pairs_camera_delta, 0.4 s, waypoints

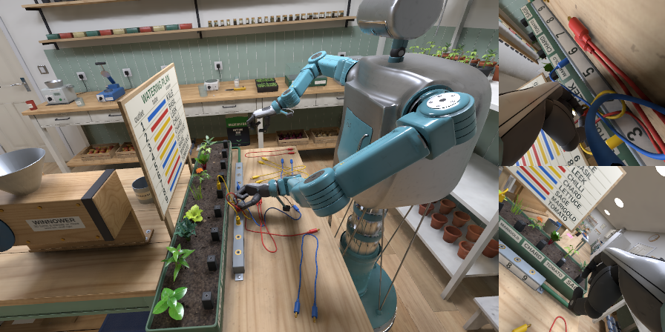R 29 -166 1140, -30 81 51, -95 -23 -19, 12, tips 17 28 106, 18 66 108, 6 44 74. L -51 141 857, -76 53 -36, 61 40 -69, 0, tips 18 -38 106, 19 -53 108, 6 -44 65. Base. Camera 652, -7 -84 -54

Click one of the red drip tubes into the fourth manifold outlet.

R: position x=+0 y=+0 z=+0 grip=+1 thumb thumb_x=+0 thumb_y=-1 thumb_z=+1 index index_x=+0 index_y=+0 index_z=+0 middle middle_x=+0 middle_y=+0 middle_z=+0 | L: position x=+0 y=+0 z=+0 rotation rx=+0.0 ry=+0.1 rz=-0.1 grip=+7 thumb thumb_x=+0 thumb_y=+5 thumb_z=+1 index index_x=-1 index_y=-9 index_z=+0 middle middle_x=+0 middle_y=+1 middle_z=+7 | base forward=+0 left=+0 turn_left=+0.0
